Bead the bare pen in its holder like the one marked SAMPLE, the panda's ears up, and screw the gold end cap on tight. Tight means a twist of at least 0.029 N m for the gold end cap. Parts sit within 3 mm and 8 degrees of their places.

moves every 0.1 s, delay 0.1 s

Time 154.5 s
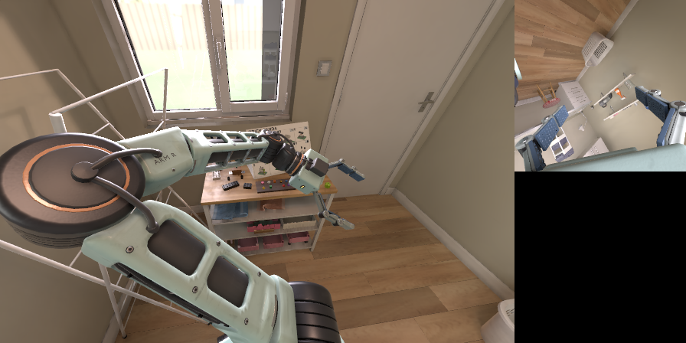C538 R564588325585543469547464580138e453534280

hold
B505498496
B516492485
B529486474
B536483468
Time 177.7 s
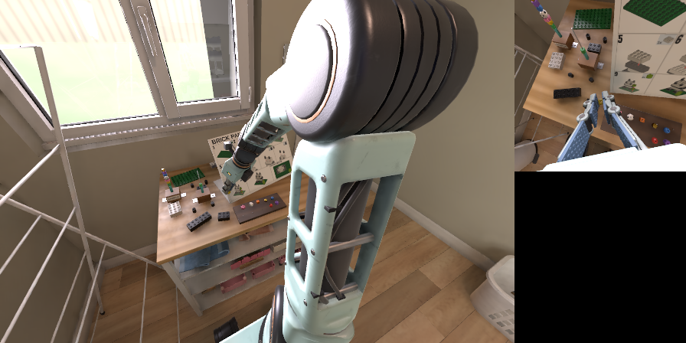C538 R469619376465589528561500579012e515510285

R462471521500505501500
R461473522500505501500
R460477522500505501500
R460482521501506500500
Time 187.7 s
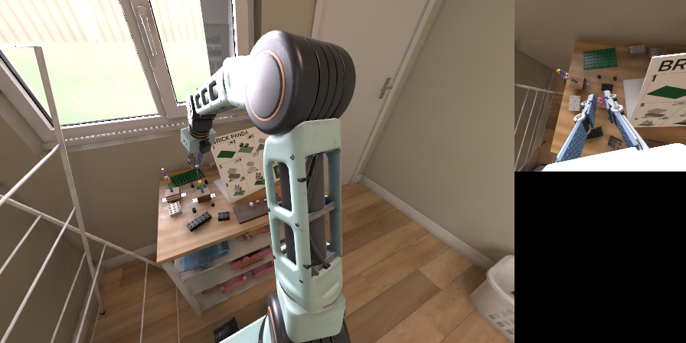C538 R438602394468589534573500569020e507515300

hold
hold
hold
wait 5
R500505500
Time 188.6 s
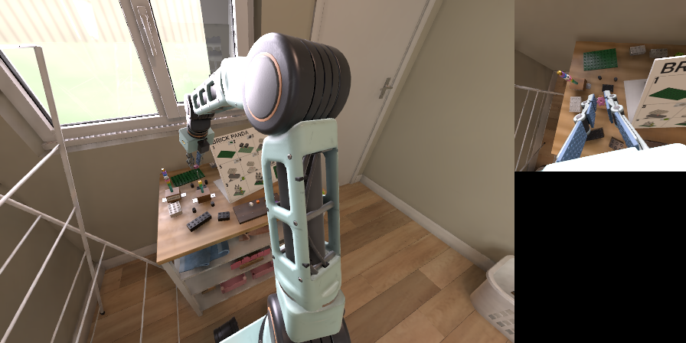C538 R438602394468589534573500569020e507515300

R499510500
R499512500
R500509500
R501506500
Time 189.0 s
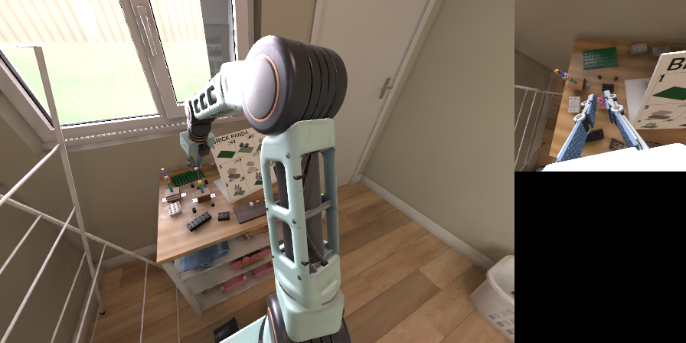C538 R438606394468589534573500569020e506516301

R500505500
R500503500
hold
hold
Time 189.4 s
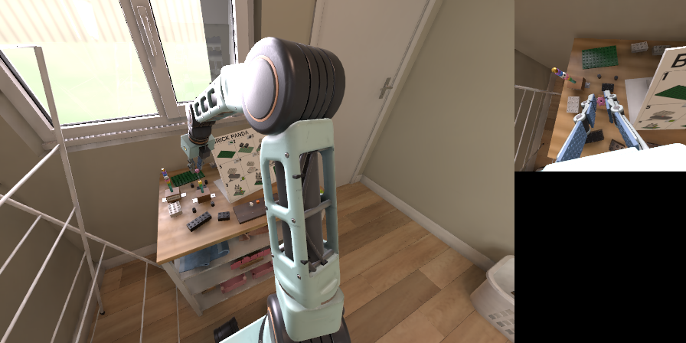C538 R438607394468589534573500569020e506516302

R500500500
hold
R500504500
R500510500
R500517500
R500523500
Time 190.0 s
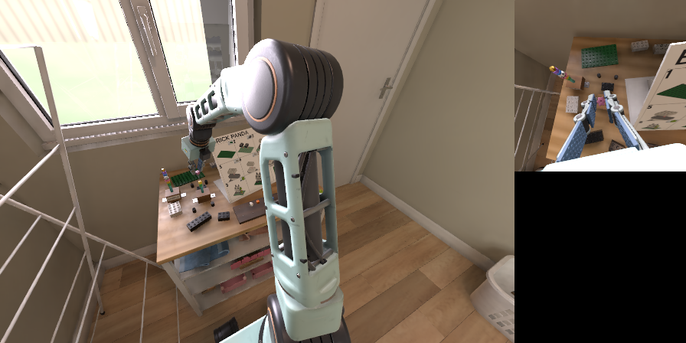C538 R438610394468589534573500569020e506516303

R500524500
R500518500
R500511500
R500507500
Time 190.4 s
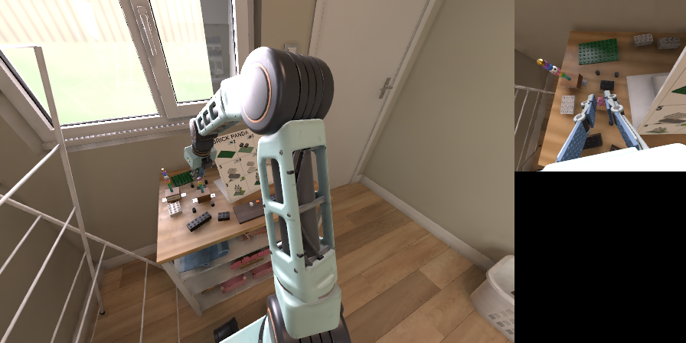C538 R438619394468589534573499569020e505518306

R500504500500500500511
hold
hold
hold
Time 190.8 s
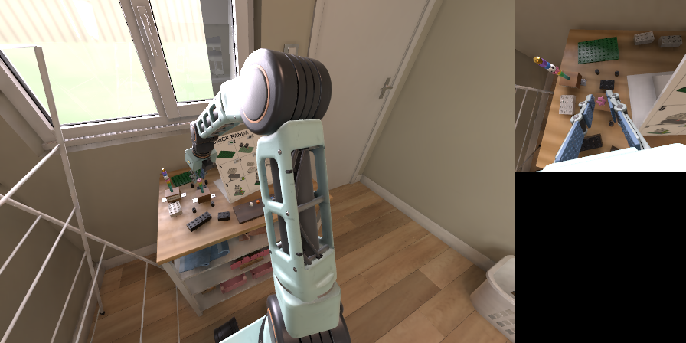C538 R438620394468589534573499569031e505518307

hold
hold
R505495495
R511490489500500500497
R519485482
